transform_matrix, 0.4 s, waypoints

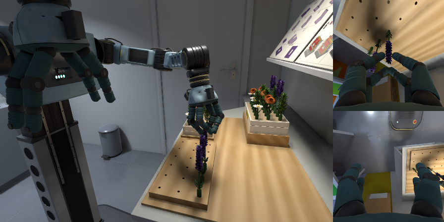R 439 -252 346, 0 0 -100, 0 100 0, 112, tips 19 -66 131, 19 66 131, -19 66 131, -19 -66 131. L 588 60 185, 23 -19 -96, 64 77 0, 13, tips 19 15 130, 19 -14 130, -19 -6 128, -19 6 128. Base. Camera 685 -422 413, -41 85 -32, 91 42 -6
right matrix: -1.000 0.000 -0.002 0.439 0.000 1.000 0.000 -0.252 0.002 0.000 -1.000 0.346; gripper: 0.112; thumb: 0.019 -0.066 0.131; index: 0.019 0.066 0.131; middle: -0.019 0.066 0.131; ring: -0.019 -0.066 0.131
left matrix: -0.737 0.635 0.230 0.588 0.607 0.772 -0.187 0.060 -0.296 0.002 -0.955 0.185; gripper: 0.013; thumb: 0.019 0.015 0.130; index: 0.019 -0.014 0.130; middle: -0.019 -0.006 0.128; ring: -0.019 0.006 0.128
base: 0.000 0.000 0.000

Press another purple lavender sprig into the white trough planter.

right matrix: -1.000 0.000 -0.001 0.439 0.000 1.000 0.000 -0.252 0.001 0.000 -1.000 0.346
left matrix: -0.737 0.635 0.230 0.582 0.607 0.772 -0.187 0.101 -0.297 0.002 -0.955 0.265; gripper: 0.000; thumb: 0.019 0.004 0.126; index: 0.019 0.002 0.123; middle: -0.019 0.006 0.122; ring: -0.019 -0.006 0.122
